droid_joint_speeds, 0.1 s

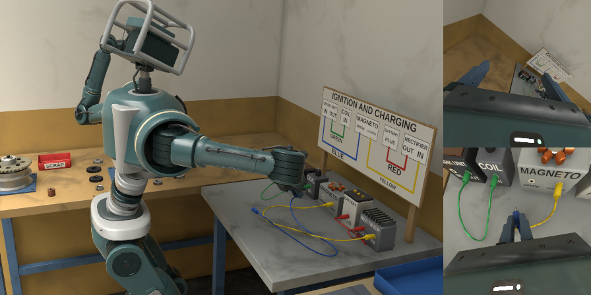R joints 88 41 -107 110 -133 51 64, 530 -100 68, 57 25 -79, 40 -91 0, 12. L joints 124 130 -39 132 123 -87 -143, 172 415 463, 96 -5 -29, 8 -91 41, 110. Torso joints 408. Base. Camera -214 -1315 732, 33 88 -34, 94 -34 3

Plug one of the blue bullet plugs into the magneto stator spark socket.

[-0.11, -0.24, 0.07, -0.19, -0.23, 0.46, 0.71, 1.00, 0.01, 0.01, -0.01, 0.00, 0.00, 0.00, -0.01, 0.00, 0.002, 0.000, 0.000, 0.00]
